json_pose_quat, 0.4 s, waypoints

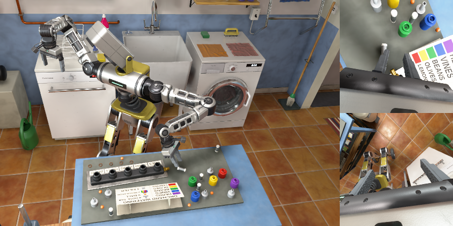R 251 -316 418, 0 0 -100, 0 -100 0, 110. L 278 483 115, -1 51 -86, 100 2 0, 35. Base. Camera 1243 800 1316, -70 -29 -65, -44 90 8
{"right": {"position": [0.251, -0.316, 0.418], "rotation": [0.000, -1.000, 0.000, 0.000], "gripper": 0.110}, "left": {"position": [0.278, 0.483, 0.115], "rotation": [0.187, -0.677, -0.688, -0.184], "gripper": 0.035}, "base": [0.000, 0.000, 0.000]}

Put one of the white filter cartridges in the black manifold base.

{"left": {"position": [0.243, 0.489, 0.101], "rotation": [0.217, -0.625, -0.726, -0.186]}}
